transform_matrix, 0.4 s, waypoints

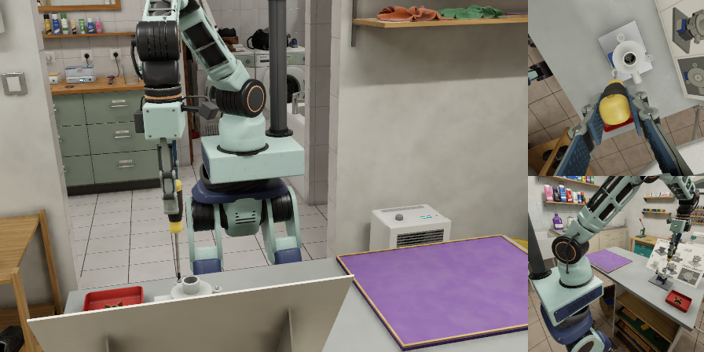R 545 -227 278, 0 0 -100, 99 -16 0, 31. Base. Camera 1452 -252 636, -92 20 -34, 22 97 -2
matrix: 0.163 0.987 0.003 0.545 0.987 -0.163 -0.004 -0.227 -0.003 0.003 -1.000 0.278; gripper: 0.031
base: 0.000 0.000 0.000

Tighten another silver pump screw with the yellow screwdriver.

matrix: -0.105 0.994 0.003 0.545 0.994 0.105 -0.002 -0.227 -0.003 0.003 -1.000 0.270; gripper: 0.000
